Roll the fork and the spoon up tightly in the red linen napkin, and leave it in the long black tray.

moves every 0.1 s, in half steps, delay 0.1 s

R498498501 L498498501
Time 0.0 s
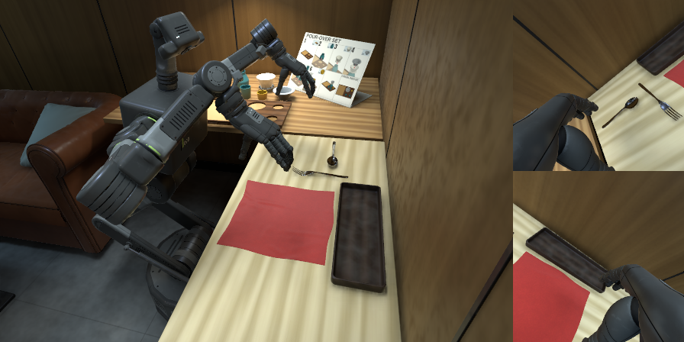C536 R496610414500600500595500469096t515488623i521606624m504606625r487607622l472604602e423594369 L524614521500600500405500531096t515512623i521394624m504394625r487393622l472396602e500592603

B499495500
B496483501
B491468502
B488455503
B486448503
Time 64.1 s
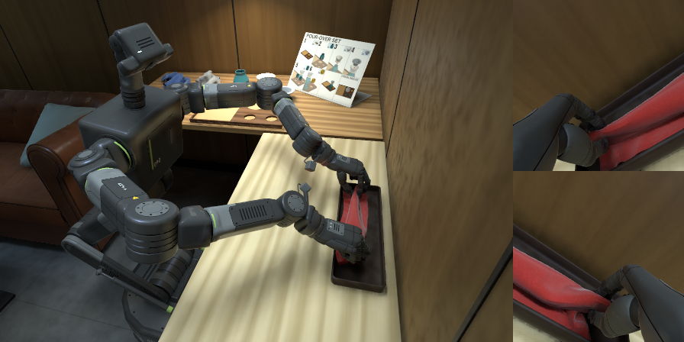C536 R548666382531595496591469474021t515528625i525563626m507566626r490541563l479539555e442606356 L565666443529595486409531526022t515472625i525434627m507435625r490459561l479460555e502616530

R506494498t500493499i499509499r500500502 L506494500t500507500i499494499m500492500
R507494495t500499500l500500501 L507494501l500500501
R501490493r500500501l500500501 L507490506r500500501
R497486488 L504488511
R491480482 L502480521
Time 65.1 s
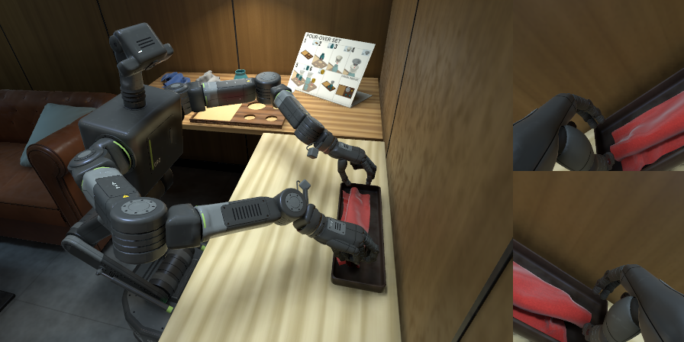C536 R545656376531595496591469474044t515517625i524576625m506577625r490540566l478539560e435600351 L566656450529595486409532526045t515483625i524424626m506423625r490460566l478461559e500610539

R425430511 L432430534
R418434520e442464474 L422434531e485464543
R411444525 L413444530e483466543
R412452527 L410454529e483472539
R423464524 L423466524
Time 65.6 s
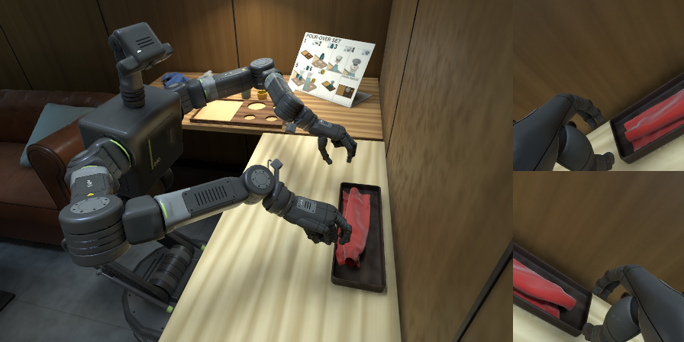C536 R526641379532595496591468474044t515517625i524576625m506577625r490540566l478539560e420593344 L548641458529595486409532526045t515483625i524424626m506423625r490460566l478461559e496602551

R443474519 L442474517
R468486511 L468484511
hold
hold
hold
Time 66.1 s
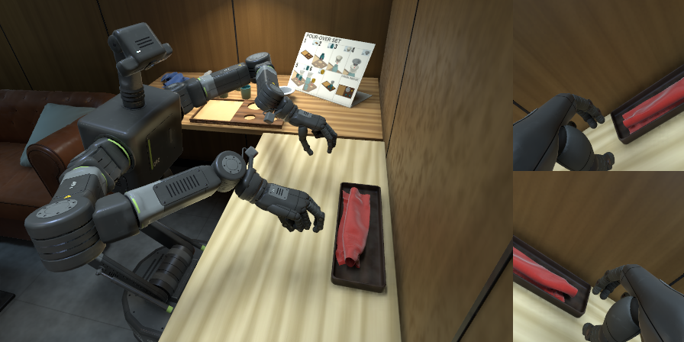C536 R516637382531595496591469474044t515517625i524576625m506577625r490540566l478539560e415592342 L538636461529595486409532526045t515483625i524424626m506423625r490460566l478461559e495600554

R499496503
hold
hold
R499496503
hold
hold
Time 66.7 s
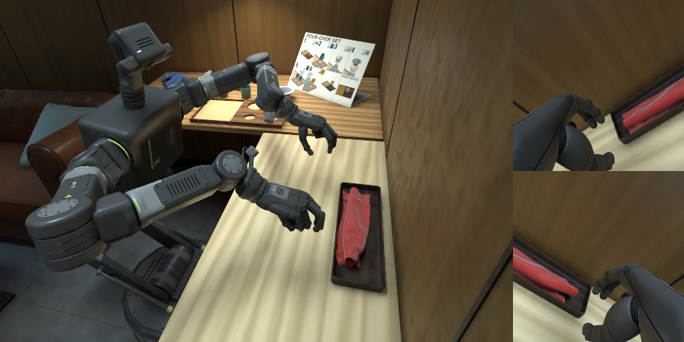C536 R516636382531595496591469474044t515517625i524576625m506577625r490540566l478539560e415592343 L539636461529595486409531526045t515483625i524424626m506423625r490460566l478461559e495600554

L498498501
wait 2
R506502510503498503500t500495500i500505500m500505500 L506504493500500504500t500505500i500495500m500495500
R520506522508498503500t500489500i500511500m500510500 L516508485497500510500t500510500i500489500m500490500
R536510535513498506500t500484500i500516500m500515500 L527516476497500514500t500515500i500484500m500485500
R544514545516498509500t500482500i499516500m500517500 L535520469497502519500t500518500i500483500m500483500
R549516552517498510500i500512500 L538522466497502520500i500488500
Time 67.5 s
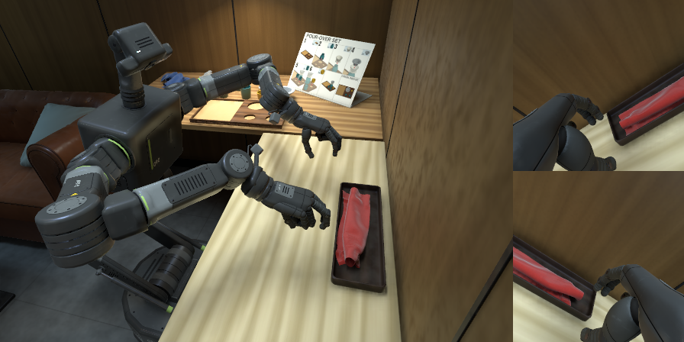C536 R520638386529596501592472473063t515508625i524586625m506586625r490540566l478539560e419592344 L541638458523596485407526526063t515492625i524414626m506414625r490460566l478461559e496601551

R549516554517498510500m500507500e562496536 L538522466497502520500e513506458
R549514554516498509500 L538522466497502519500e513508456
R549514552516498509500 L538522466497502519500m500499500e513510452
R549516552518498508500 L539526467496500521500e512514450
R550518551519498510500 L538530470496500523500
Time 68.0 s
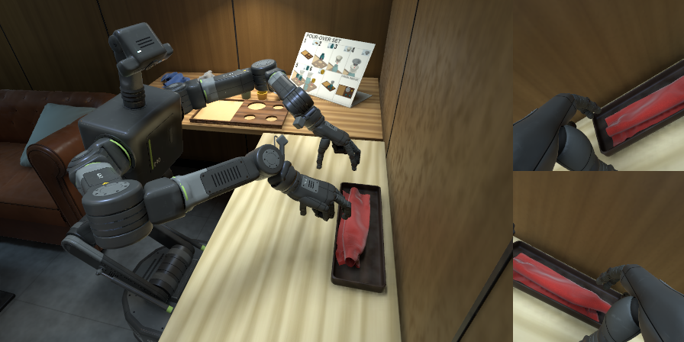C536 R532642399520597516595485472088t515495625i524598625m506598625r490540566l478539560e434591353 L551645449506598483404510527088t515505625i524402626m506402625r490460566l478461559e500603540

R550516551519498510500 L533532474498500516500
R550518549516498509500 L527532481499500509500
R547526544516498509500 L523536487500500506500
R544532534514498509500 L520536492
R538542519510500509500 L515540494501500504500
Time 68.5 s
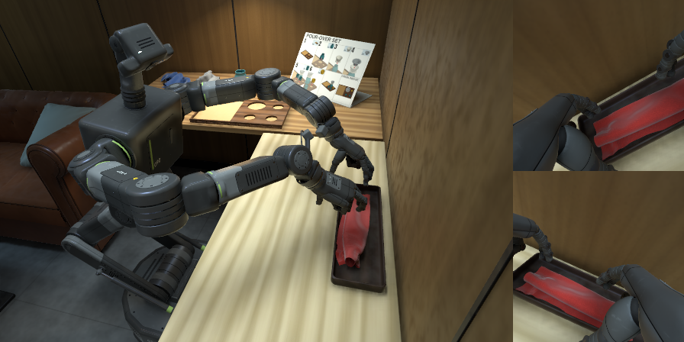C536 R546648412510594532596499473088t515495625i524598625m506598625r490540566l478539560e449598365 L559654443492598482404497527088t515505625i524402626m506402625r490460566l478461559e502609529

R532546509505500507500 L511538496501500504500
R522550500502500506500 L507532497
R514546497 L504524499
R507538497 L500520500
R502532499500500500500 L498518501
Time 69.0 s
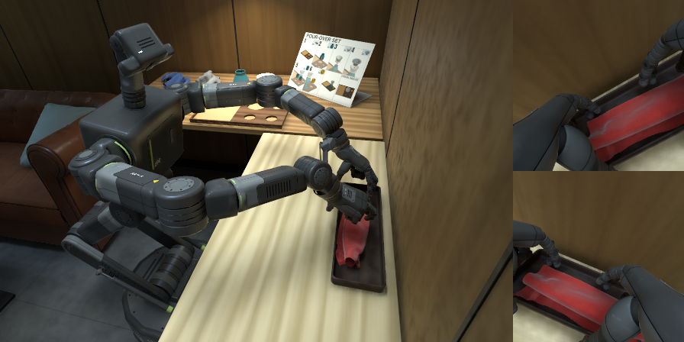C536 R552660414505593536596505473088t515495625i524598625m506598625r490540566l478539560e454606370 L561663442490598483404495527088t515505625i524402626m506402625r490460566l478461559e502613526

R500526500 L498518501
R497526499 L498518501
R498520501 L498516501
R498514501 L498510501
R498506501 L498504501
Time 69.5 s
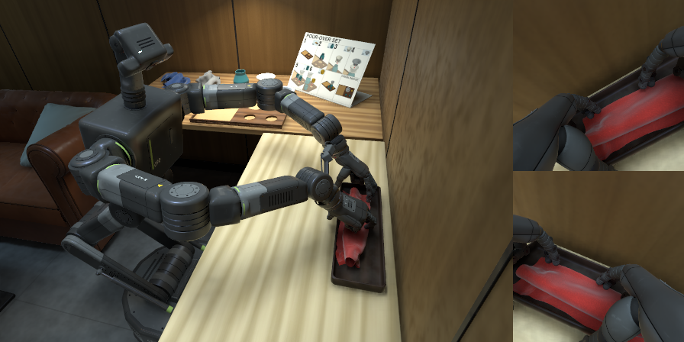C536 R553667414505593536596505473088t515495625i524598625m506598625r490540566l478539560e455609371 L561668442490598483404495527088t515505625i524402626m506402625r490460566l478461559e502616526

hold
hold
hold
hold
hold
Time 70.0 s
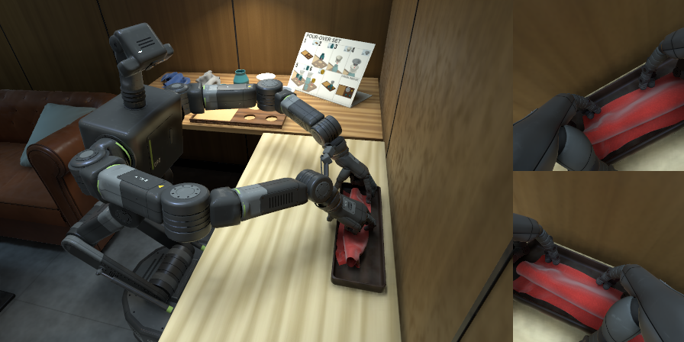C536 R553668414505593536596505473088t515495625i524598625m506598625r490540566l478539560e455610371 L561668442490598483404495527088t515505625i524402626m507402625r490460566l478461559e502616526

R497498499
hold
hold
R497498499 Lm499499500
hold
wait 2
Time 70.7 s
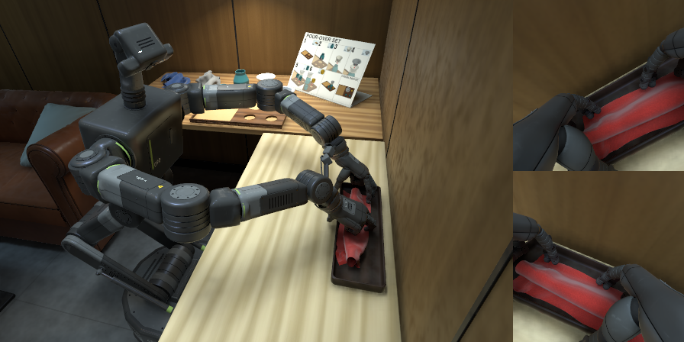C536 R553668413505593536596505473088t515495625i524598625m506598625r490540566l478539560e455610370 L561668442490598483404495527088t515505625i524402626m506402625r490460566l478461559e502616526

R494498502 L494498502e499494498
R493498503 L489500504
R487498505 L483498505
R483500505 L479500506m501500500
R483498505 L477498507
R483498505 L477496507
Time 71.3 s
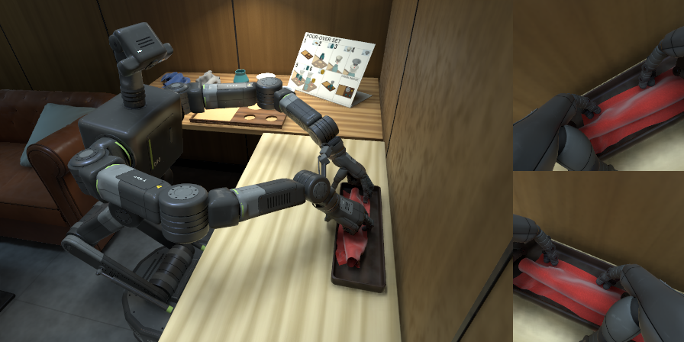C536 R550668414505593536596505473088t515495625i524598625m506598625r490540566l478539560e453609369 L558669443490598483404495527089t515505625i524402626m506401625r490460566l478461559e502615529

R483498507 L477496507
R483498505 L477496507
R483498505 L477496507
R483498505 L479496506
R485498506 L483496505
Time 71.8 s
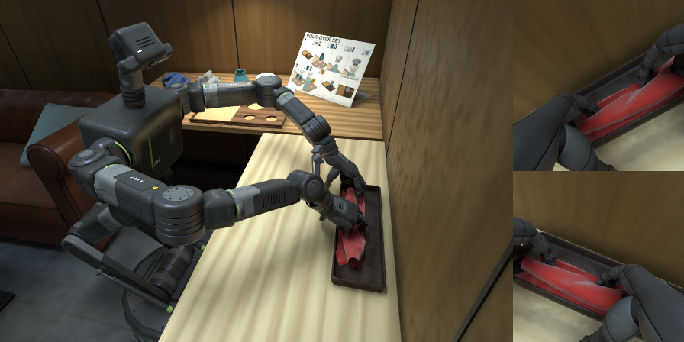C536 R547668415505593536596505473088t515495625i524598625m506599625r490540566l478539560e452608367 L554668445490598483404495527089t515505625i524402626m507401625r490460566l478461559e501615532

R488496503 L486498503
hold
hold
R498498501m500499500 L496498501
hold
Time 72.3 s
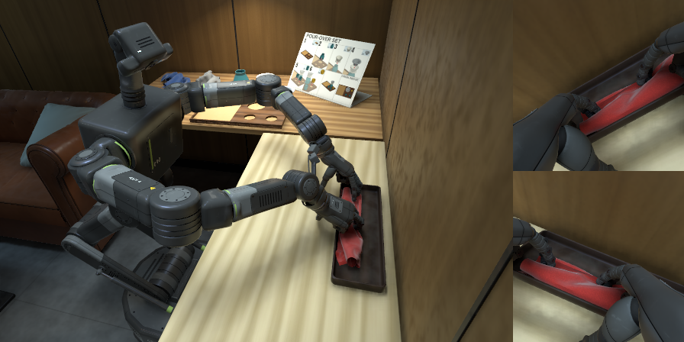C536 R545668416505593535596505473088t515495625i524598625m506599625r490540566l478539560e451607366 L551668445490598483404495527089t515505625i524402626m507401625r490460566l478461559e501615534

hold
hold
Rm499498500
hold
hold
hold
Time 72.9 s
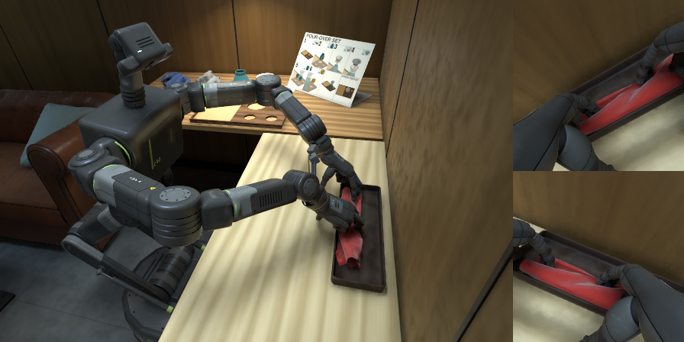C536 R545668416505593536596505473088t515495625i524598625m506598625r490540566l478539560e451607366 L551668445490598483404495527089t515505625i524402626m507401625r490460566l478461559e501615534

hold
R498492501 L500492500
R500486500 L502486499
R501472497 L502474499
R500460496m501501500 L501464502
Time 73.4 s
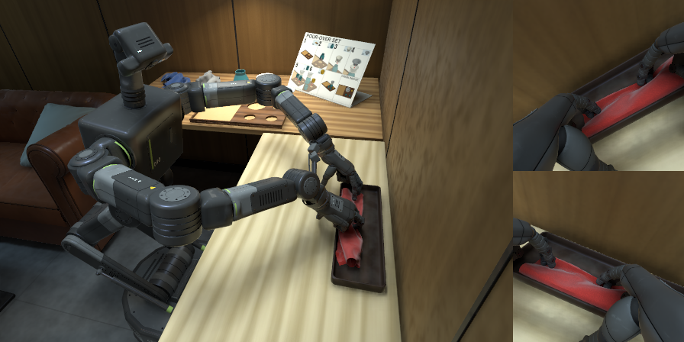C536 R545667416505593536596505473088t515495625i524598625m506597625r490540566l478539560e451607366 L552667445490598483404495527089t515505625i524402626m507401625r490460566l478461559e501614534

R495444493e495470498 L500448506e500472500
R486436491 L496438510e499466507
R463430487493500499500 L477434518501500497500
R439434483487502499500 L456434524502500495500
R422440482483502496500 L438436529503502492500
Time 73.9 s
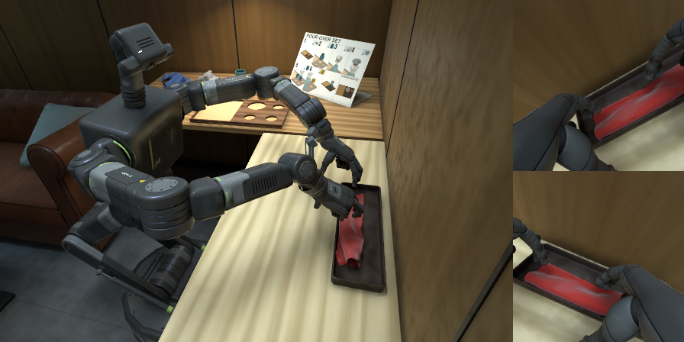C536 R541653413506594533596504473088t515495625i524598625m507598625r490540566l478539560e448599363 L550654448491598483404496527089t515505625i524402626m507401625r490460566l478461559e501608536

R413444481483502496500 L428440531504502490500
R411446482482500498500 L425444532504502490500e485468543
R415448480482500498500 L426446531504500490500e483464539
R429456485485500500500 L438456529503500492500
R445468487488502498500 L452466521
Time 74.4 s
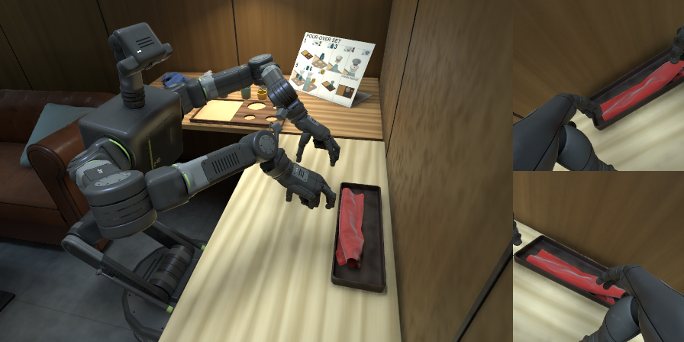C536 R521640408509598519596497471088t515495625i524598625m507598625r490540566l478539560e434588354 L533640455500599486404504528089t515505625i524402626m507401625r490460566l478461559e497600547

R470482495494500500500 L474480510502502499500
L491492504
hold
hold
hold
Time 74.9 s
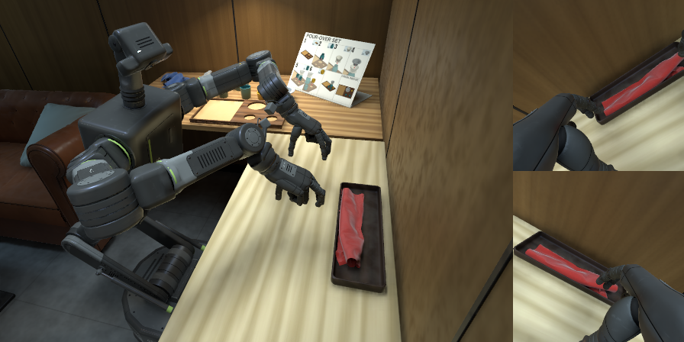C536 R516637407509598515596496471088t515495625i524598625m507598625r490540566l478539560e429585352 L529637457501599487404504529089t515505625i524402626m507401625r490460566l478461559e496597550

hold
hold
hold
hold
hold
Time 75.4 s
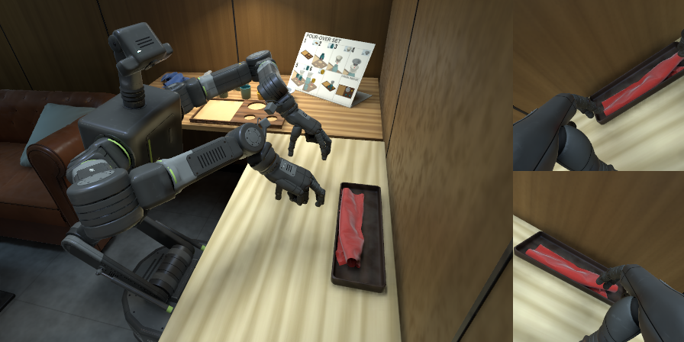C536 R516637407509598515596496471088t515495625i524598625m507598625r490540566l478539560e429585352 L529637457501599487404504529089t515505625i524402626m507401625r490460566l478461559e496597550

hold
hold
hold
hold
hold
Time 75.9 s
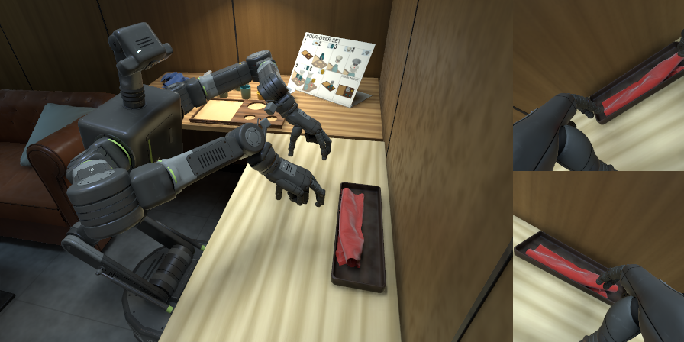C536 R516637407509598515596496471088t515495625i524598625m507598625r490540566l478539560e429585352 L529637457501599487404504529089t515505625i524402626m507401625r490460566l478461559e496597550

done
